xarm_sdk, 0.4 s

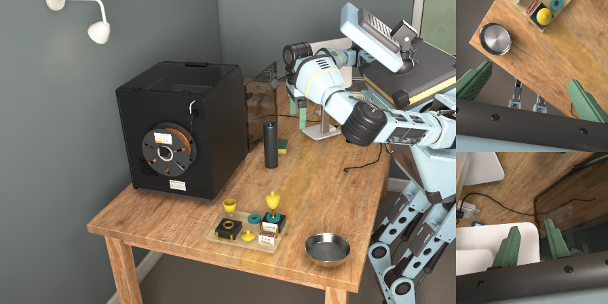R 316 -568 266, 13 -59 -80, 94 34 -9, 36. L 479 94 449, 0 0 -100, 0 -100 0, 110. Base. Camera 830 1488 1082, -7 -88 -46, -99 12 -7
right.set_servo_cartesian([315.8, -568.3, 265.6, -173.3, 36.6, 113.7])
right.set_gripper_position(276)
left.set_servo_cartesian([479.4, 94.5, 448.6, 180.0, -0.1, 0.0])
left.set_gripper_position(850)
base.move(0.0, 0.0, 0.0)

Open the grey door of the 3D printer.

right.set_servo_cartesian([288.0, -576.7, 233.1, -180.3, 37.3, 94.4])
left.set_servo_cartesian([479.8, 94.5, 448.1, 180.0, -0.1, 0.0])
